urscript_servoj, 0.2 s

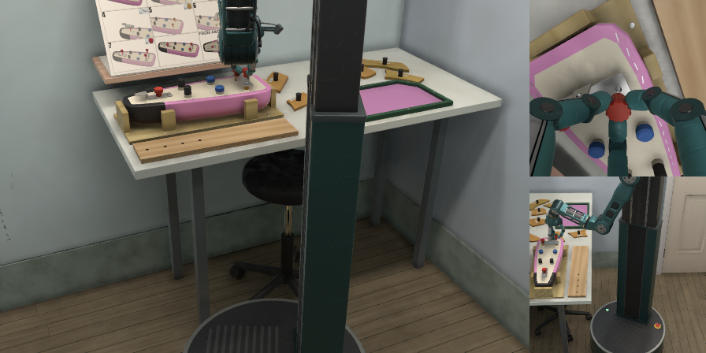R joints 83 18 93 -25 -79 -142, 94 -452 945, 0 0 -100, 53 85 0, 17, tips 0 -16 151, 15 9 151, -15 9 151. Torso joints 795. Base. Camera 8 1238 1549, 2 -87 -49, -100 -2 1
servoj([1.4408, 0.3140, 1.6194, -0.4291, -1.3807, -2.4861])
rq_move(225)
set_thumb([0.000, -0.016, 0.151])
set_index([0.015, 0.009, 0.151])
set_middle([-0.015, 0.009, 0.151])
set_torso([0.795])
set_base([0.000, 0.000, 0.0000])

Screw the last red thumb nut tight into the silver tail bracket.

servoj([1.4410, 0.3005, 1.5925, -0.4354, -1.3398, -2.4675])
rq_move(217)
set_thumb([0.000, 0.012, 0.133])
set_index([-0.021, -0.012, 0.121])
set_middle([0.019, -0.011, 0.122])
set_base([0.000, 0.000, 0.0001])
